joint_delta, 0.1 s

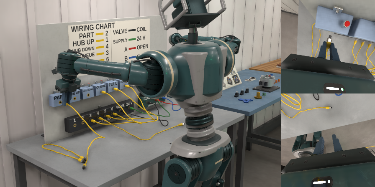R joints 104 75 -93 125 -69 106 -128, 299 -308 277, -26 0 -97, 1 -100 0, 28. L joints 102 44 -108 88 -91 69 -135, 570 247 214, 26 0 -97, 0 -100 0, 12. Torso joints 493. Base. Camera -870 1281 723, 66 -71 -26, -73 -68 -1

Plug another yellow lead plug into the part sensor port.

L497492503476505501488488 B500500500
